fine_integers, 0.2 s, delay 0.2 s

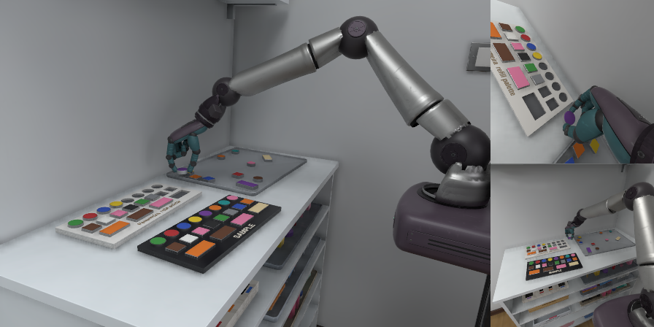R 702 152 61, 0 0 -100, 82 58 0, 14, tips 15 27 124, 15 67 125, 7 45 63, -10 43 56, -22 41 51. Base. Camera 36 931 362, 50 -83 -27, -85 -53 5
70204,15159,6093,-14466,-27869,53,1361,1501,2730,12423,1522,6693,12530,681,4490,6283,-998,4303,5566,-2164,4144,5079,0,0,0

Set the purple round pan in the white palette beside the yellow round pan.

71672,26492,5801,-11772,-29142,-56,31,1650,3927,12114,1677,5525,12246,680,4492,6352,-1012,4333,5543,-2123,4143,5079,-4,-13,0
